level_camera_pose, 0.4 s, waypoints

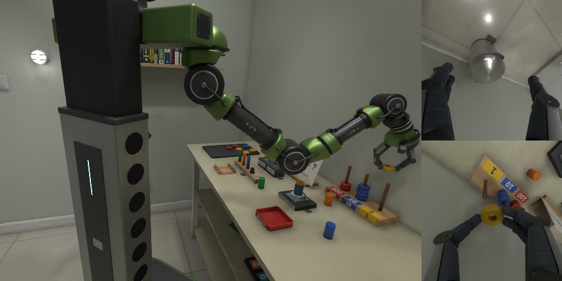R 658 297 752, 11 96 25, -88 -2 47, 34, tips 0 -25 145, 12 25 146, -12 25 147. L -543 648 1429, -30 95 -1, -67 -21 -71, 126, tips 0 75 145, 12 -74 147, -12 -74 147. Base. Camera 1292, 2 30 95, 100 -5 0
R665574438511596525412498547034t500500500i500500500m500500500 L364662607470595499433479429126t500500500i500500500m500500500 B500500500

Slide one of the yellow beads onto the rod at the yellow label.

R667574435508597525413495549019t500507498i500494498m500493498 L364662607470596499433479429126
